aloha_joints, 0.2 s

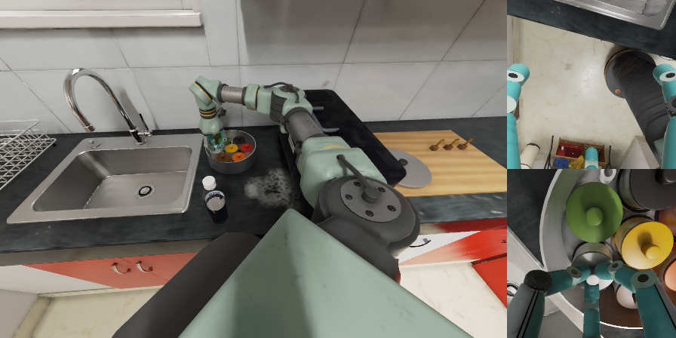R joints 83 47 -84 73 -130 108 6, 576 -367 65, 1 0 -100, -97 24 -1, 10, tips 0 -11 145, 11 7 145, -12 8 145. L joints 136 22 -113 62 -103 136 -104, 518 192 437, 0 0 -100, 0 -100 0, 142, tips 0 82 147, 71 -41 147, -71 -41 147. Torso joints 351. Base. Head -48 48. Camera 76 -58 544, 45 -50 -74, -74 -67 0
[2.365, 0.390, -1.968, 1.083, -1.795, 2.373, -1.817, 1.00, 0.000, 0.082, 0.147, 0.071, -0.041, 0.147, -0.071, -0.041, 0.147, 1.452, 0.819, -1.464, 1.282, -2.265, 1.893, 0.099, 0.07, 0.000, -0.011, 0.145, 0.011, 0.007, 0.145, -0.012, 0.008, 0.145, 0.351, 0.000, 0.000, 0.000, -0.836, 0.837]

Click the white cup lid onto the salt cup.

[2.363, 0.385, -1.971, 1.074, -1.795, 2.374, -1.823, 1.00, 0.000, 0.082, 0.147, 0.071, -0.041, 0.147, -0.071, -0.041, 0.147, 1.459, 0.816, -1.469, 1.276, -2.264, 1.900, 0.091, 0.00, 0.000, 0.000, 0.139, -0.007, -0.001, 0.135, 0.005, 0.000, 0.136, 0.351, 0.000, 0.000, 0.000, -0.836, 0.837]
